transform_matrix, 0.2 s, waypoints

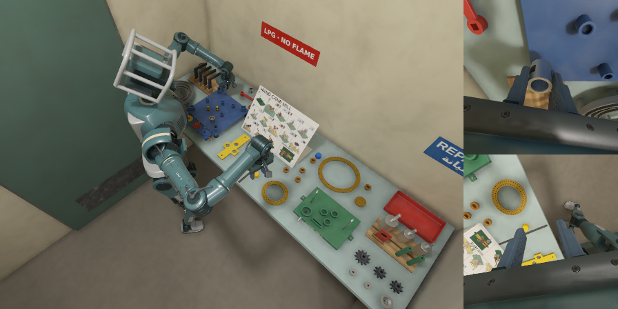R 415 -379 1173, 0 0 -100, -95 -33 0, 46. L 426 412 956, -6 27 -96, -97 -24 -1, 33. Base. Camera 201 -904 2153, 11 55 -83, 98 -22 -2
right matrix: 0.327 -0.945 0.003 0.415 -0.945 -0.327 -0.003 -0.379 0.004 -0.002 -1.000 1.173; gripper: 0.046
left matrix: 0.230 -0.972 -0.055 0.426 -0.932 -0.236 0.274 0.412 -0.279 -0.012 -0.960 0.956; gripper: 0.033
base: 0.000 0.000 0.000

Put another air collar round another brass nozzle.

right matrix: 0.327 -0.945 0.004 0.415 -0.945 -0.327 -0.003 -0.379 0.004 -0.003 -1.000 1.173
left matrix: 0.499 -0.856 -0.137 0.378 -0.823 -0.517 0.233 0.373 -0.271 -0.003 -0.963 0.971; gripper: 0.028
